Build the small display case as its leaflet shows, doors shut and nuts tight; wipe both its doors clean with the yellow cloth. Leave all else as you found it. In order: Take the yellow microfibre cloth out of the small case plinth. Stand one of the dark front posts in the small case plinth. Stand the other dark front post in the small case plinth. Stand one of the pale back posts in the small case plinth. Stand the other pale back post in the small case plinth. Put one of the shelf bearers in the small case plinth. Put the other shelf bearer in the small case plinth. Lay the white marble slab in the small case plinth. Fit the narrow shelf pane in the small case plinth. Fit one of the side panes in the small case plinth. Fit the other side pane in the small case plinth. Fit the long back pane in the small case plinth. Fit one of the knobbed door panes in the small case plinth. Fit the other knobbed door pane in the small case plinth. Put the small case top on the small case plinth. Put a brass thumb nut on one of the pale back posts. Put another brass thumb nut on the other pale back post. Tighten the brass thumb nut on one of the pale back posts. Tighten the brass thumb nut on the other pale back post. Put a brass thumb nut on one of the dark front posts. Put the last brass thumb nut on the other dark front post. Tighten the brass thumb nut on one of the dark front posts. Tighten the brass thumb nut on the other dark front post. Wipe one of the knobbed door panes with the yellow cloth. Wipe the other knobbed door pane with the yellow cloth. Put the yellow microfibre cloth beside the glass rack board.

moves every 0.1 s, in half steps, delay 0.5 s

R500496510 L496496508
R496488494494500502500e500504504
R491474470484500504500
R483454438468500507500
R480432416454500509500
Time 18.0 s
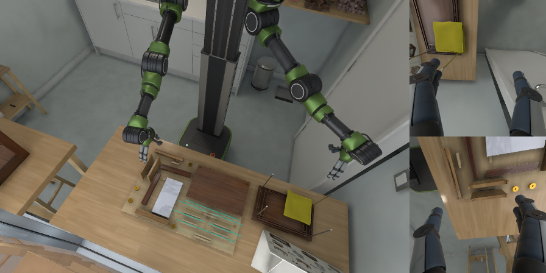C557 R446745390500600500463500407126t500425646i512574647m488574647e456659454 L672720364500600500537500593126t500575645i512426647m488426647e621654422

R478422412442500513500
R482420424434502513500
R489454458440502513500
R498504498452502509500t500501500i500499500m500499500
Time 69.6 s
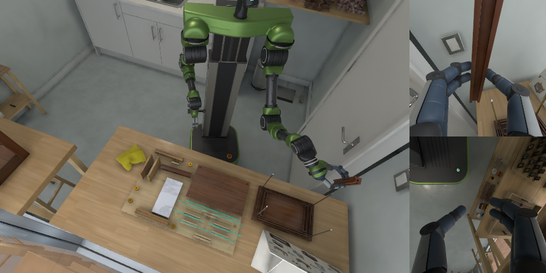C557 R503819488505595469515469406042t500470646i512529646m488529646e485742571 L669710338592514462460530413020t500519645i512482646m488483646e617747445

L500538502
hold
hold
hold
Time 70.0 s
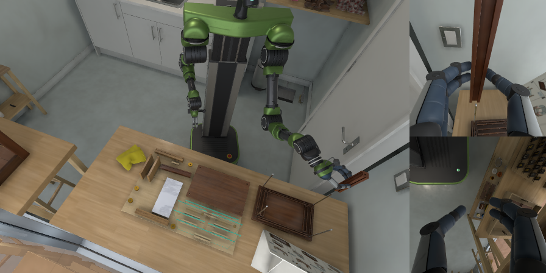C557 R503819488505595469515469406042t500470646i512529646m488529646e485742571 L671708336590518460459502409020t500519645i512482646m488483646e618746444

hold
hold
L500502502
L500508502498500500500
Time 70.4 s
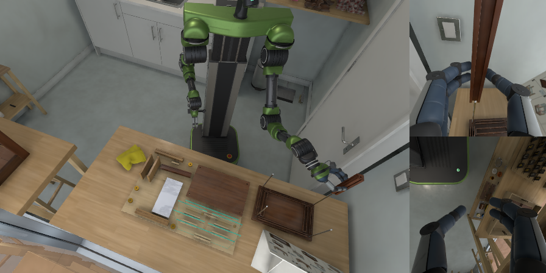C557 R503819488505595469515469406042t500470646i512529646m488529646e485742571 L671714336590518460459501409020t500519645i512482646m488483646e618749447

L500512500496500502500
L498512500
L500510502
L500510502
L500510502
L500510502
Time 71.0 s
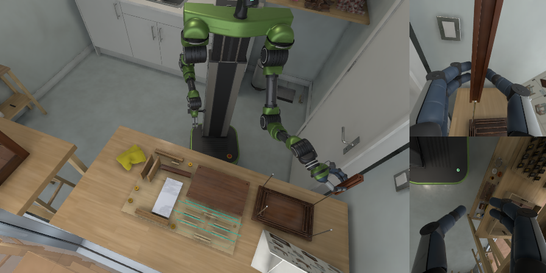C557 R503819488505595469515469406042t500470646i512529646m488529646e485742571 L671715336590518460459501409020t500519645i512482646m488483646e618749448

L498508502
L498506502
L498504502
hold
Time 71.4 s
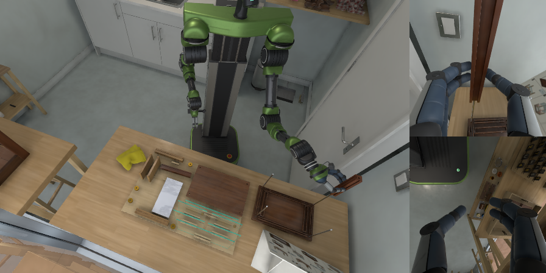C557 R503819488505595469515469406042t500470646i512529646m488529646e485742571 L671717335590518460459499409020t500519645i512482646m488483646e618750448

hold
hold
L500514504
L500532504
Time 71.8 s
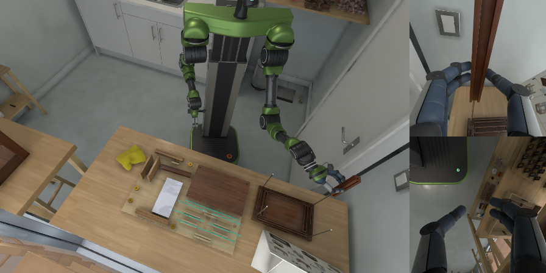C557 R503819488505595469515469406042t500470646i512529646m488529646e485742571 L671719335590518460459499409020t500519645i512482646m488483646e618751449

L500556502
L500574502498502498500
L500588502
L500598502
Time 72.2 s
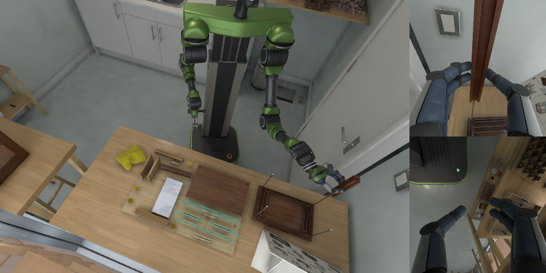C557 R503819488505595469515469406042t500470646i512529646m488529646e485742571 L671720335590518460459499409020t500519645i512482646m488483646e618751449

L500600502500500500500
L500602502
L500602502
L498602502
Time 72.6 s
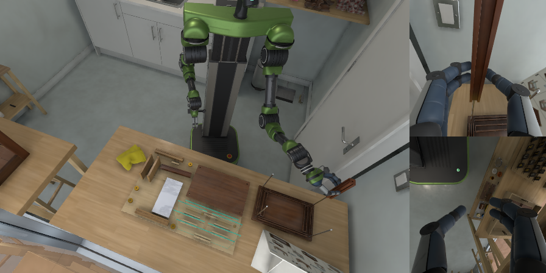C557 R503819488505595469515469406042t500470646i512529646m488529646e485742571 L671729335590517459459499409020t500519645i512482646m488483646e617753452

L498600502
L498592502
L498580502
L498564502
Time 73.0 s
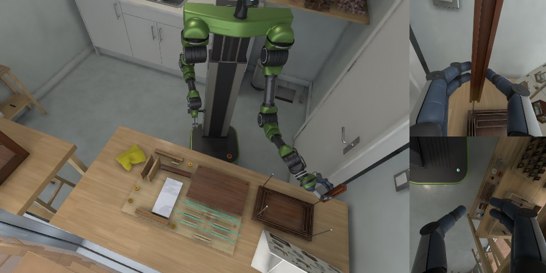C557 R503819488505595469515469406042t500470646i512529646m488529646e485742571 L671745335590517459459499409020t500519645i512482646m488483646e617756457

L498540502
L500520502
Lm500521491
hold
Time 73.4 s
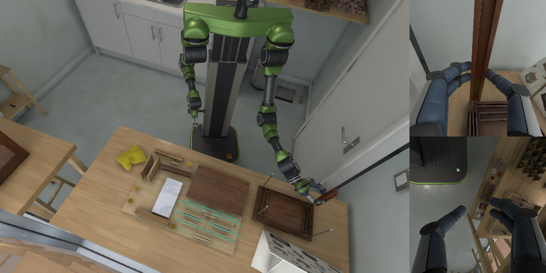C557 R503819488505595469515469406042t500470646i512529646m488529646e485743571 L671761335590517459459499409020t500519645i512482646m488483646e616758459

hold
hold
L498500504
L498502504
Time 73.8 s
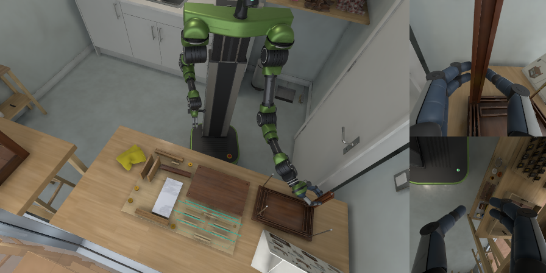C557 R503819488505595469515469406042t500470646i512529646m488529646e485743571 L671768335590517459459499409020t500519645i512482646m488483646e616758460

L498506504
L498510504
L498510504
L498510504
L498510504
L498510504
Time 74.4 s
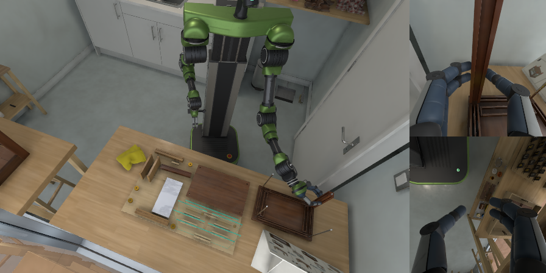C557 R503819488505595469515469406042t500470646i512529646m488529646e485743571 L671769335590517459459499409020t500519645i512482646m488483646e616758460

L498508504
hold
hold
hold
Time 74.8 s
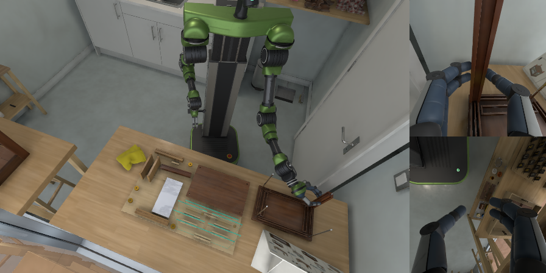C557 R503819488505595469515469406042t500470646i512529646m488529646e485743571 L671770335590517459459499409020t500520645i512482646m488483646e616758460

L500498502
hold
hold
hold
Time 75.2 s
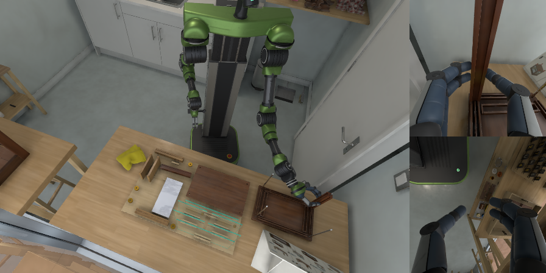C557 R503819488505595469515469406042t500470646i512529646m488529646e485743571 L671772335590517459459499409020t500520645i512482646m488483646e616758460

Li500520492m500520492
Lt500488496i500510497m500510497
Lt500501500i500500501m500500501
Lt500502500i500499500m500499500
Lt500503500i500498499m500498499
Lt500503500i500497499m500497499
Lt500505500i500494500m500494500
hold
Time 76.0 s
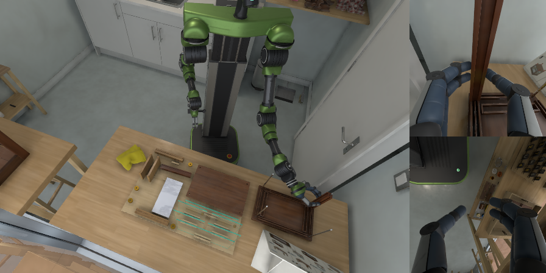C557 R503819488505595469515469406042t500470646i512529646m488529646e485743571 L671772335590517459459499409021t500520645i512482646m488482646e616758460

hold
Li500498500m500498500
hold
hold
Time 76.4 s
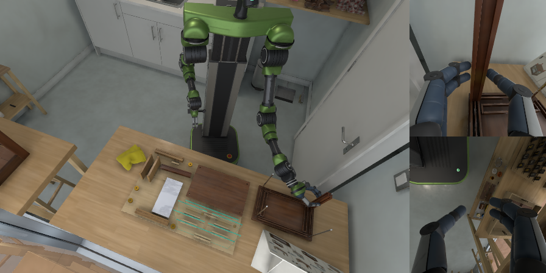C557 R503819488505595469515469406042t500470646i512529646m488529646e485743571 L671772336590517459459499409028t500524645i512479646m488479646e616758460

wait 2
L486496508
L472494515
L455490525
L445484531
L445470529
L454450523498498496500
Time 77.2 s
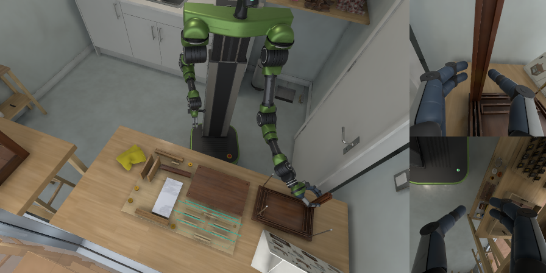C557 R503819488505595469515469406042t500470646i512529646m488529646e485743571 L671772336590517459459499409036t500527645i512474646m488474646e616758460

L464430517496498494500
L472412511494500492500
L472396507496502490500
L466384507498504488500
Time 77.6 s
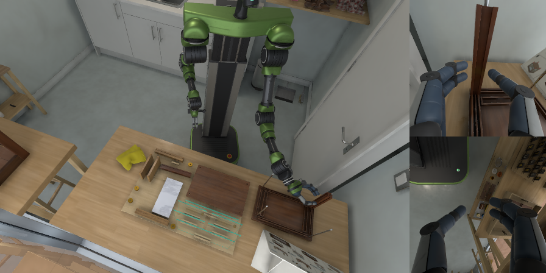C557 R503819488505595469515469406042t500470646i512529646m488529646e485743571 L665771338590517459459499409036t500527645i512474646m488474646e614760463

L450370505502508482500
L430366501509514474500
L402374498517522466500
L378392495525530457500
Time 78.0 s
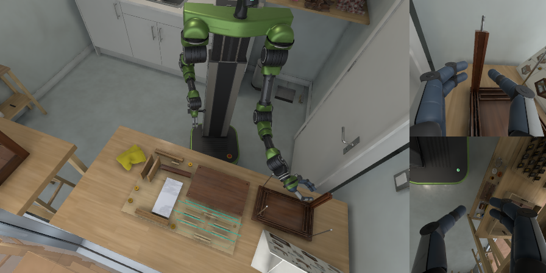C557 R503819488505595469515469406042t500470646i512529646m488529646e485743571 L658761341590514459459499409036t500527645i512474646m488474646e612762466

L366420495531534449500
L364446495533536443500
L372472497535536441500
L380492497535536439500
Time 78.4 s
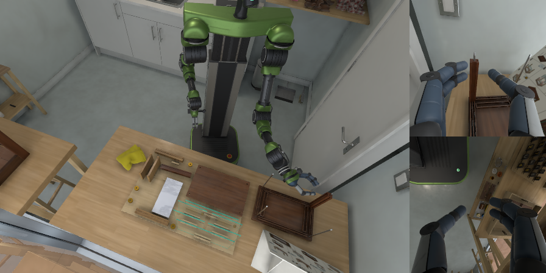C557 R503819488505595469515469406042t500470646i512529646m488529646e485743571 L651741341589507456455503411036t500527645i512474646m488474646e610761465

L390506500533534439500
L396514500531534437500
L402520502529534435500
L404524504529536435500
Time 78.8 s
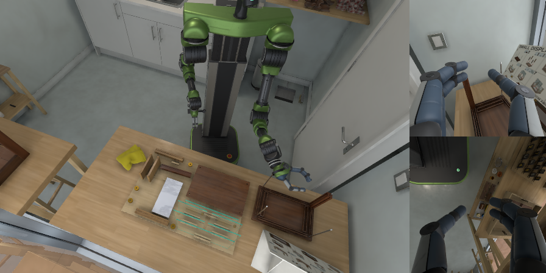C557 R503819488505595469515469406042t500470646i512529646m488529646e485743571 L631727339580493441445530422036t500527645i512474646m488474646e605761464

L406526504527536435500
L408526504523538434500
L410528506521538434500
L410530508519540434500
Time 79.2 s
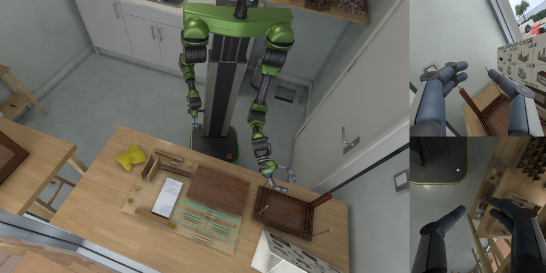C557 R503819488505595469515469406042t500470646i512529646m488529646e485743571 L612726338563482424448562442036t500527645i512474646m488474646e602762467

L408530510517542434500
L414528512515540438500
L436520511511530454500
hold
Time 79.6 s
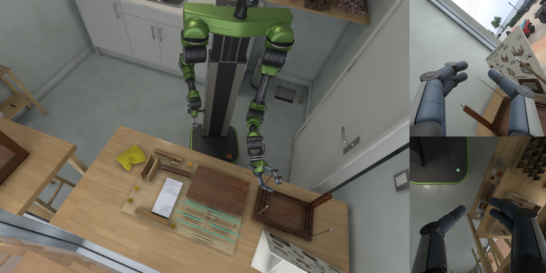C557 R503819488505595469515469406042t500470646i512529646m488529646e485743571 L596730338538476411466586462036t500527645i512474646m488474646e600763471

L488504504
hold
hold
hold
